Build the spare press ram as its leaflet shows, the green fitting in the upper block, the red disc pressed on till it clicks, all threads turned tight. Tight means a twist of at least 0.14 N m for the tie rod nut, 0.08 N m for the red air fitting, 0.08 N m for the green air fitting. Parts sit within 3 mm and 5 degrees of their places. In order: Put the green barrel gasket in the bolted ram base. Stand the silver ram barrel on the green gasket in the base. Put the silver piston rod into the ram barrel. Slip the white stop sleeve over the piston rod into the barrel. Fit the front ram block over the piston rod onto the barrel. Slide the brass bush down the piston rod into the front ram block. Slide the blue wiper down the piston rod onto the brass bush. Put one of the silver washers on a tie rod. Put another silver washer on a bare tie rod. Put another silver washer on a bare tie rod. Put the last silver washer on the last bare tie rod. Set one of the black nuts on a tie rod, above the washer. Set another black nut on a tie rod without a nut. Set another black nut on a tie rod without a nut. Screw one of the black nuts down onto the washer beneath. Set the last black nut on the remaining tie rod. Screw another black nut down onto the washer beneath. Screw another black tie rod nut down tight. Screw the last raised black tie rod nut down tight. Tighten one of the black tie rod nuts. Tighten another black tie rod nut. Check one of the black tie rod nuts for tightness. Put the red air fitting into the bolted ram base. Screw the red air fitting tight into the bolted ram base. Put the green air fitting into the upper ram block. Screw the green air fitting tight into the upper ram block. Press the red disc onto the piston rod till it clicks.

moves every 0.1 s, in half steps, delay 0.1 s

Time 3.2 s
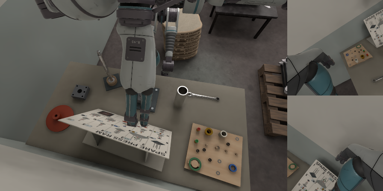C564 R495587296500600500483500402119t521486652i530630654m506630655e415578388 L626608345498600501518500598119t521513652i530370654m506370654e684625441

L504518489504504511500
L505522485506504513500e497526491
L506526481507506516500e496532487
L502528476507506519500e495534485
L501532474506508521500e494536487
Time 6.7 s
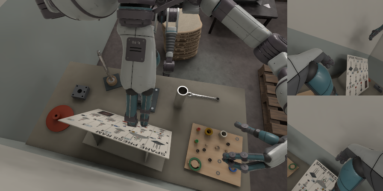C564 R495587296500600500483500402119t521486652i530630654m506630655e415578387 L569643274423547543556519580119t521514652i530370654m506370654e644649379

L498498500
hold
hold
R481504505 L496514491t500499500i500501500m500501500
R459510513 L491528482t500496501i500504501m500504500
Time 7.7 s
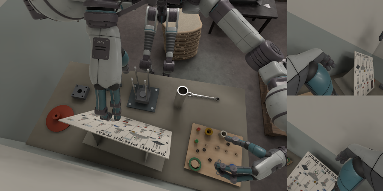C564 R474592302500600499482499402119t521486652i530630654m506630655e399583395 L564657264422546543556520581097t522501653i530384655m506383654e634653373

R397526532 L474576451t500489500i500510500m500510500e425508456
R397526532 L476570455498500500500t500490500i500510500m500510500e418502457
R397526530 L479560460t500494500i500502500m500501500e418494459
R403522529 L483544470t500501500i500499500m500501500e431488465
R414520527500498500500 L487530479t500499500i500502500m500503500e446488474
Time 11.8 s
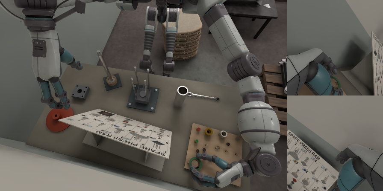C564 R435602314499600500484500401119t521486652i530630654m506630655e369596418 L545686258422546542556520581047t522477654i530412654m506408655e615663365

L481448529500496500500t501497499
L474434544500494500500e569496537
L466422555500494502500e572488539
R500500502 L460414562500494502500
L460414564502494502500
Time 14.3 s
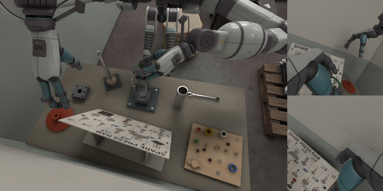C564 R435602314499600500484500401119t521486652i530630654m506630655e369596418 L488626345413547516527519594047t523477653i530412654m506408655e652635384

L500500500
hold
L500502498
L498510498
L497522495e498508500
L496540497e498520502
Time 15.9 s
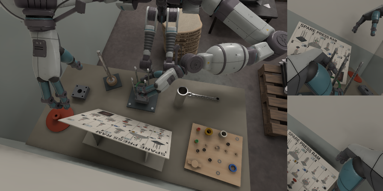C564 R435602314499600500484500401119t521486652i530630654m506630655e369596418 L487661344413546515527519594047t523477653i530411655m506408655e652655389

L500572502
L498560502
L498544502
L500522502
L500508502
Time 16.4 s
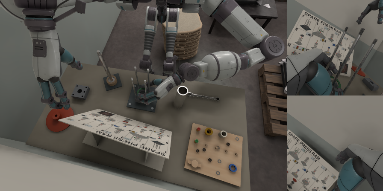C564 R435602314499600500484500401119t521486652i530630654m506630655e369596418 L487678345413546516527519594047t523477653i530411655m506408655e651665393

hold
hold
L500500502498500500500
L500504502
L499508504
L499508504
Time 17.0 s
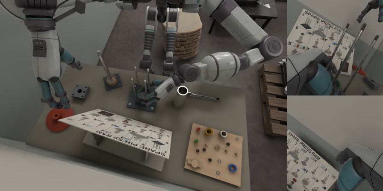C564 R435602314499600500484500401119t521486652i530630654m506630655e369596418 L487679345413547515527519594048t523477653i530410655m506408655e651666393

L499508504498500500500
L498508502
L498510502
L499510504
L500500500500500500500
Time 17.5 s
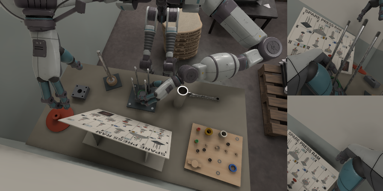C564 R435602314499600500484500401119t521486652i530630654m506630655e369596418 L487681345413547515527520594048t524477653i530410655m506408655e651667394

hold
hold
hold
hold
L500500500
hold
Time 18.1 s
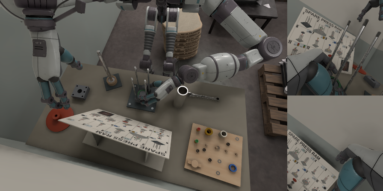C564 R435602314499600500484500401119t521486652i530630654m506630655e369596418 L487681344413547516528520594047t524477653i530410655m506408655e651667394

hold
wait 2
Lt499499500i500501500m500501500
Lt499500500i500499500m500501500
Lt500501500m500499500
Li500499500m500499500
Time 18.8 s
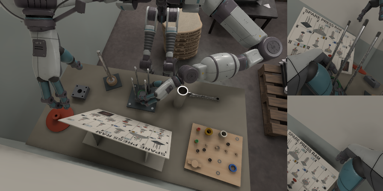C564 R435602314499600500484500401119t521486652i530630654m506630655e369596418 L487681344413547516528520594048t524477653i530410655m506408655e651667394

Lt500501500i500499500m500499500
Lt500502500i500499500m500498500
Lt499506500i500495500m500494500
Lt498510500i500490500m500492499
Lt497510500m500495499
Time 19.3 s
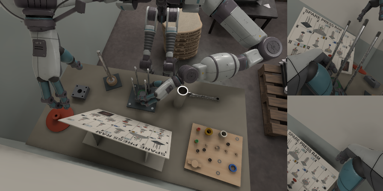C564 R435602314499600500484500401119t521486652i530630654m506630655e369596418 L487681345413547516527520594053t524479653i530407655m506404655e651667394

Lt497507500i500496500
Lt498500500
Li500501500
Lt499497500
Lt499497500
hold
Lt499497500
hold
L500500500504500499500
L502498500509500497500t498498500
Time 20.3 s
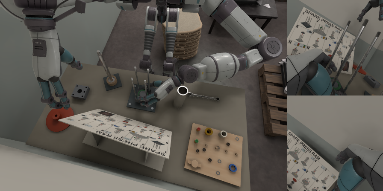C564 R435602314499600500484500401119t521486652i530630654m506630655e369596418 L487681345413547516527520594065t522485653i530399655m506399654e651667394

L502496502515500497500
L502496502519500497500t499500500
L502494502519500497500t501501500
L502496500513502496500
L502498502507502497500
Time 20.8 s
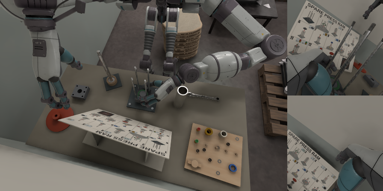C564 R435602314499600500484500401119t521486652i530630654m506630655e369596418 L488680345414546521527507596064t520484653i530399655m506399654e652661391

L501500504
L501500506
L501500508m499501500
L501500508
L501500506
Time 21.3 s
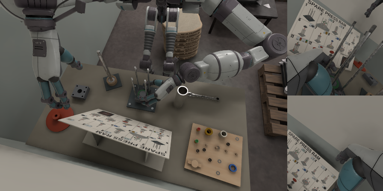C564 R435602314499600500484500401119t521486652i530630654m506630655e369596418 L488680346415547523528504596065t521484653i530400655m506399654e652659391

L501502504
Lm500501500
hold
hold
L500492498i500502500
L499480496498500500500
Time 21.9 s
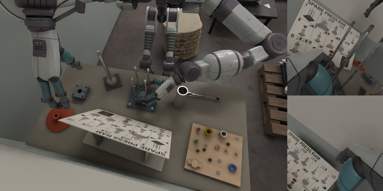C564 R435602314499600500484500401119t521486652i530630654m506630655e369596418 L488680347415547524528504596065t521484653i530399655m506399654e653659391

L499466496496500501500e499480492
L499458496492500501500
L499442496487500502500
L499424496483500503500i500499500
L499410496483500505500
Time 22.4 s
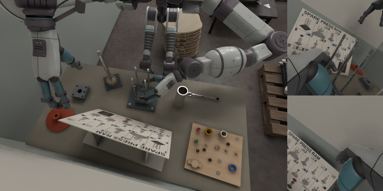C564 R435602314499600500484500401119t521486652i530630654m506630655e369596418 L488669346414547520529511595064t521484653i530401655m506400654e653655390

L501402496483500505500e501468492
L502398498e502452488
L504396499496500501500e504440487
L513396498e509434494
L525402496e515434505
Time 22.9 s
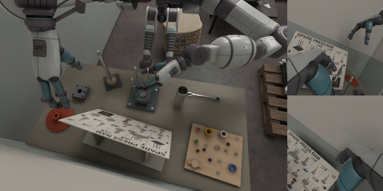C564 R435602314499600500484500401119t521486652i530630654m506630655e369596418 L488643345413547516528520594064t521484653i530400655m506400654e653645387

L546420492e532440526
L561444489e539452542
L555462488e537466541
L540476491e525478531
L519490495
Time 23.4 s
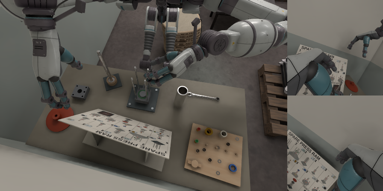C564 R435602314499600500484500401119t521486652i530630654m506630655e369596418 L500627343413547516528521594064t521484653i530400655m506400654e661632394

hold
hold
hold
hold
Lt500503500i501496501m500498500
Lt500512501i501489502m501490501
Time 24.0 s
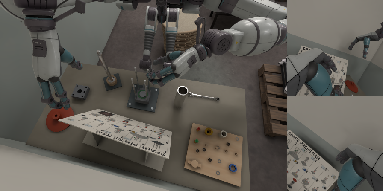C564 R435602314499600500484500401119t521486652i530630654m506630655e369596418 L502626342413547516528521594064t521484653i530399655m506400654e663630396

Lt500522500i503479500m502480501
Lt501521499i503480499m503475500
Lt501517498m502480499
Li501492498
hold
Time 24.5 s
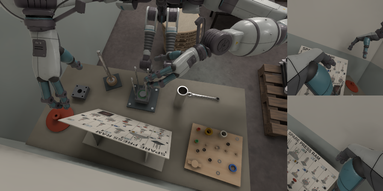C564 R435602314499600500484500401119t521486652i530630654m506630655e369596418 L502626342413547516528521594119t522512652i533374655m508372655e663630396

Lt500501500i500497499
hold
hold
R479500502 L513506496496502489500t500497501i500505501m501502500
R458500507 L526512492492504476500t500494501i500509501m501505500
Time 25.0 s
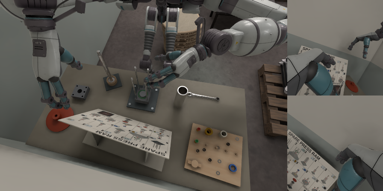C564 R435602314499600500485500401119t521486652i530630654m506630655e369596418 L502626342413547516528521594119t522514652i533371654m509370654e663630396

R433500512 L541520489487508461500t500491501i500510501m500508500
R424500515 L549528489483512450500t499490500i500510500m500510500
R433502512 L557532486480514442500t499490500i500510500m500511500
R452502508 L560534484479514437500t500490500i500510500m500511500e492466490
R475500502 L562536483479514437500t500490500i500510500m500511500e492468488
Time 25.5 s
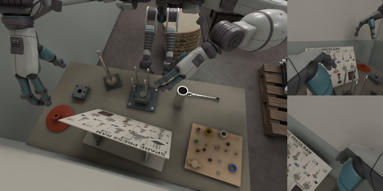C564 R419602317500600500484500401119t521486652i530630654m506630655e363599426 L515634339440579513545519587093t521499653i533388655m509384654e664624398

L560538484479514437500t500489500i500510500m500511500e487468483
L555538486480514440500t500490500i500504500m500511500
L549532487481514446500t500496500i500504500m500505500
L538526491485510457500t500497500m500504500
L525518494489506470500t500495500i500504500
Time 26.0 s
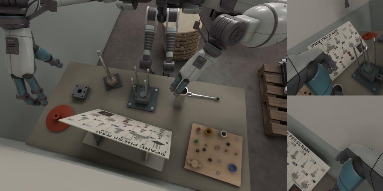C564 R417602317499600500484500401119t521486652i530630654m506630655e362600427 L532645335487599501562507578068t521486653i533399655m509398654e661617394

L513510498493502482500t500501500i500501500m500501500
L504504499t500498500i500501500m500502500
Lt500501500i500499500m500501500
Lm500499500
L500502500m500499500
L500516500
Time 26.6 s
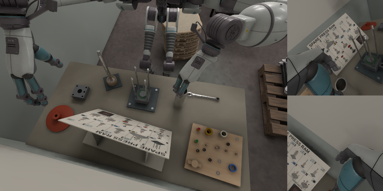C564 R417602317499600500484500401119t521486652i530630654m506630655e362600427 L534646334498600497564504576064t521484653i533400655m509400655e660616392

L500530498
L500536498502502500500
L500532500e505506505
L500530500
L498526500
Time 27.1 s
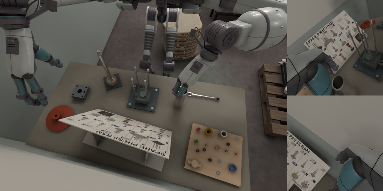C564 R417602317499600500484500401119t521486652i530630654m506630655e362600427 L535653334498600498565503576065t521485653i533400655m509400655e660618393

L498526500
L500524500
L502516500
hold
hold
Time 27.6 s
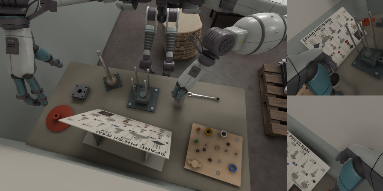C564 R417602317499600500484500401119t521486652i530630654m506630655e362600427 L534659334498600498565503576065t521485653i533400655m509400655e661620393

Lt500498500i500502500m500502500
Lt500495500i500505500m500505500
Lt500491500i500508500m500508500
Lt500489500i500510500m500510500
Lt500490500i500505500m500506500
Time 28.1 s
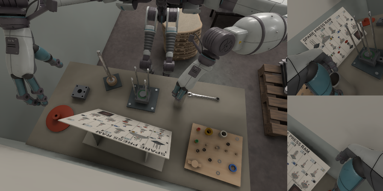C564 R417602317499600500484500401119t521486652i530630654m506630655e362600427 L534659334498600498565503576052t521478653i533406655m509406655e661620393

Lt500497500i500506500m500505500
Lt500498499i500504499m500502499
Lt501487497i500509498m500507498
Lt502475494i499512497m499511496
Lt503472493i499514497m499512496
Lt503471492i498516496m499513496
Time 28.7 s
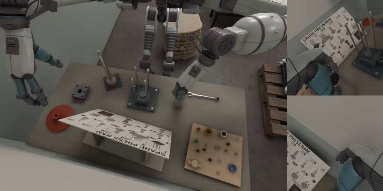C564 R417602317499600500484500401119t521486652i530630654m506630655e362600427 L534659334498600498565503576040t521472653i534412654m509413654e661620393

hold
Lm500513496
hold
hold
L498480500t502474493m500512496
L498458500
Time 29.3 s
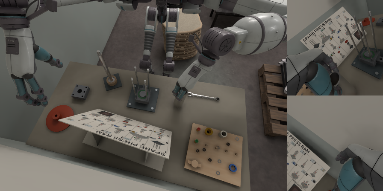C564 R417602317499600500484500401119t521486652i530630654m506630655e362600427 L535659334498600498565503576039t522472653i534412654m509413654e661620393

L487436502498506500500t502475494i498515497m500512497
L477424506500516500500t502476494i498514497m500511497e485468483
L462412507500524500500
L453406510500530500500t502477495
L449404511500534500500t502478495i498513497m500510497
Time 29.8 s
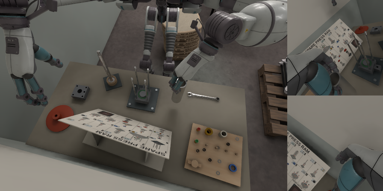C564 R417602317499600500484500401119t521486652i530630654m506630655e362600427 L529641335497600498574503567040t522472653i534412655m509413654e657614390

L449400511500534500500t502479495e453462459
L449400511500534500500t502479495i498512497m500509497e449458458
L447400511502534500500t502480495e445458457
L447400511502534500500e442458459
L449404511500534500500t502479495
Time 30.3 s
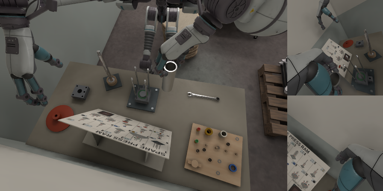C564 R417602317499600500484500401119t521486652i530630654m506630655e362600427 L515615338497600499591503541040t522473653i534412655m509413654e644605379

L449402511500534500500t502477495
L447404511500534500500i499513497m500510497
L445420512500534500500e426466462
L443438512500536500500e427468466
L443458512500536500500
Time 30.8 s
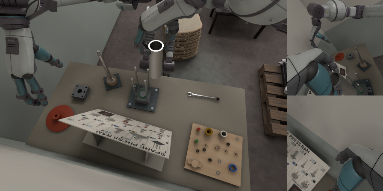C564 R417602317499600500484500401119t521486652i530630654m506630655e362600427 L502592342496600500599504511040t522473653i534412655m509413654e626595368

L445472512500536500500
R500502500 L447490511502534500500
L453502510502532500500
L466512506500522500500
L481514505500512500500e483504493
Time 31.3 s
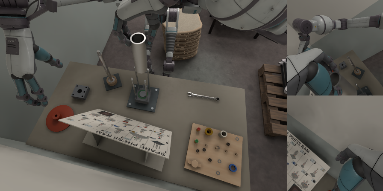C564 R417602317499600500484500401119t521486652i530630654m506630655e362600427 L488588345496600502598504480040t522473653i534412655m509413654e608593360

L493510503500506500500
hold
L500498500500500500500
hold
Lt502478495i498512497m500509497
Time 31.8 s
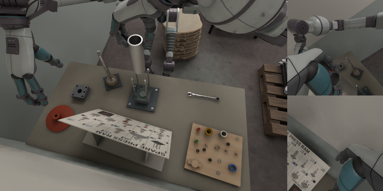C564 R417602317499600500484500401119t521486652i530630654m506630655e362600427 L487590345496600502597504476040t522473653i534412655m509413654e606594359

hold
L500504500
L500516500498500500500
L500534498
L500552498
L502566500e520532500
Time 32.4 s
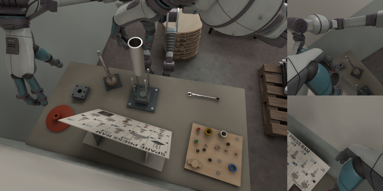C564 R417602317499600500484500401119t521486652i530630654m506630655e362600427 L487594345497600501597503476040t522473653i534412654m509413654e606596359

L502572500
L502572500
L500574502
L500574502e518538501
L500574500e520532504
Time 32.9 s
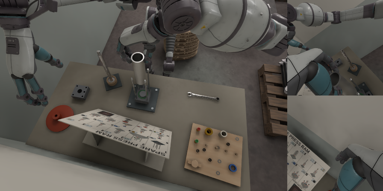C564 R417602317499600500484500401119t521486652i530630654m506630655e362600428 L487613345497600501597503476040t522473653i534412654m509413654e611607358

L500572500
L500572500
L500572500
L500572500e512536502
L500564500e513526504
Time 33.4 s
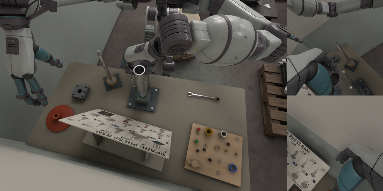C564 R417602317499600500484500401119t521486652i530630654m506630655e362600428 L487632345497600501597503476040t522473653i534412654m509413654e615617359

L500548500
L500528502
hold
hold
hold
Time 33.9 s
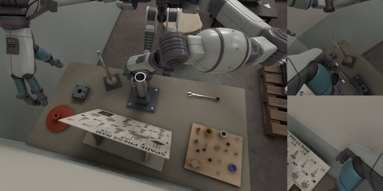C564 R417602317499600500484500401119t521486652i530630654m506630655e362600428 L487644345497600501597503476040t522473653i534412654m509413654e617622360

hold
L502502500m499510497
L502506500
L502510500
L502508500
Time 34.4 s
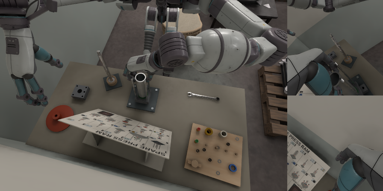C564 R417602317499600500484500401119t521486652i530630654m506630655e362600428 L487644345497600501597503476040t522473653i534412654m509413654e618622360

L500508502
L500508502
L500508502
L500508500
L500506500
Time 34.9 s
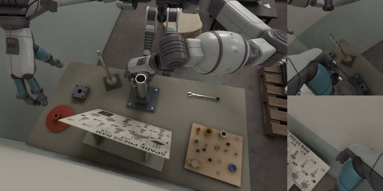C564 R417602317499600500484500401119t521486652i530630654m506630655e362600428 L487647345497600501597503476040t522473653i534412654m509413654e618624360

L500504500
hold
hold
L500498500
hold
L500500500
hold
L500498500
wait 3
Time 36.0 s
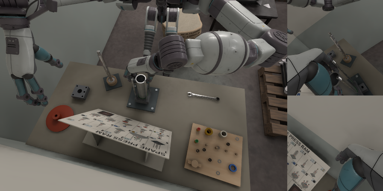C564 R417602317499600500484500401119t521486652i530630654m506630655e362600428 L487647345497600501597503476040t522473653i534412654m509413654e618624360

L500500500t501483496i499509498m500508497
Lt500494499i500503499m500503499
Lt500501500i500499500m500499500
hold
Li500499500m500499500
Lt500501500m500499500
Lt500503500i500497500m500497500
Lt500507500i499493500m500492500
Lt500505500m500493500
hold
Li500499500
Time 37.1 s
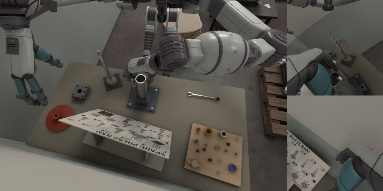C564 R417602317499600500484500401119t521486652i530630654m506630655e362600428 L487647345497600501597503476055t521480653i534404655m509405654e618624360

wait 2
Lt500499500
hold
L500498500
L500488500
L500472500
L500452500
L500436500
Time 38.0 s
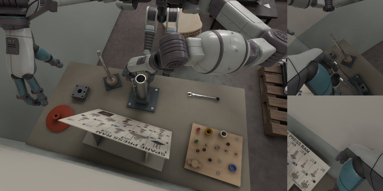C564 R417602317499600500484500401119t521486652i530630654m506630655e362600428 L487645345497600501597504476056t521480653i534403655m509404654e618623360

L500428500e487462496
L500432500e490458498
L498446500
L500462500
L500484500
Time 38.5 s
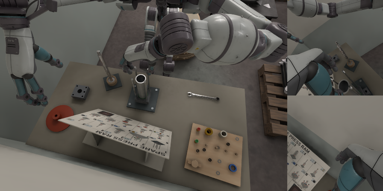C564 R417602317499600500484500401119t521486652i530630654m506630655e362600427 L487628345496600501597504476056t521480653i534403655m509404654e615614359

L500494498
hold
hold
hold
hold
R504500501501500496500
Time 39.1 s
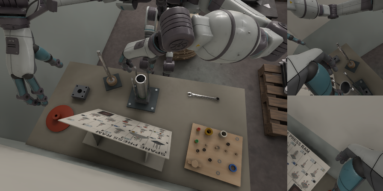C564 R417602317499600500484500401119t521486652i530630654m506630655e362600428 L487626345497600501597503476056t521480653i534403655m509404654e614613359

R510502500499500492500
R516504499500502488500e497500506
R522506500501502486500e497496508
R526504503502502480500e497502504
R532506504500502476500e495504507
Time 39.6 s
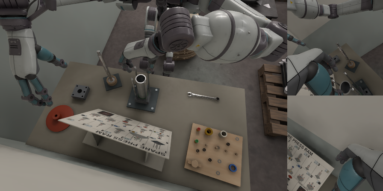C564 R421603317509600500484501401119t521486652i530630654m506630655e362600428 L487626345497600501597503476056t521480653i534403655m509404654e614614359

R534506504501504472500e495504507 L500500500
R540504505504504468500e494502509
R546502506505506462500e492506513
R550498507506508458500e492506513
R552492507509508453500e492506513
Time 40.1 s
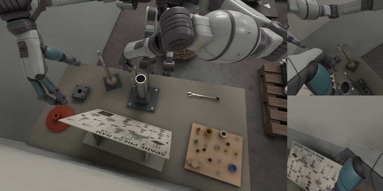C564 R433604319536593502481509402119t521486652i530630654m506630655e360601430 L487626345497600501597503476056t521480653i534403655m509404654e614614359

R553488510511510449500e492508513
R555484512514512446500e489508518
R554476514517514442500e489508518
R550468513519516438500e489510518
R547462511524518435500e489514516
